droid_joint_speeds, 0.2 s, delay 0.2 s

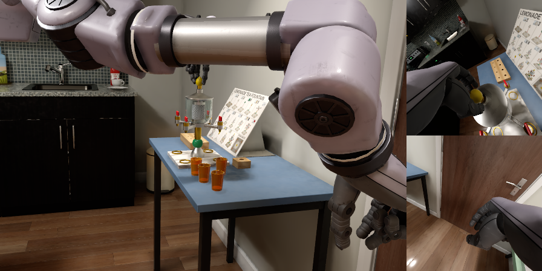R joints 37 58 37 80 -73 -45, 467 -707 236, 3 26 -96, 100 2 4, 19, tips 14 30 125, 22 64 125, 5 63 125, -11 40 66, -27 38 60. L joints 57 3 49 -37 -108 89, 631 403 332, 1 -1 -100, 21 -98 1, 38, tips 15 -20 125, 23 -74 125, 5 -73 125, -11 -40 66, -27 -38 59. Torso joints 618. Base. Camera 160 -1033 440, 32 92 -21, 95 -32 3

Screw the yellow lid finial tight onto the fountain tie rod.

[0.01, -0.01, -0.01, -0.01, 0.00, -0.01, 0.80, 0.000, 0.000, 0.000, 0.000, 0.000, 0.000, 0.000, 0.000, 0.000, 0.000, 0.000, 0.000, 0.000, 0.000, 0.000, 0.01, 0.00, -0.01, 0.00, 0.01, 0.00, 0.60, 0.000, 0.000, 0.000, 0.000, 0.000, 0.000, 0.000, 0.000, 0.000, 0.000, 0.000, 0.000, 0.000, 0.000, 0.000, 0.000, 0.000, 0.000, 0.00]
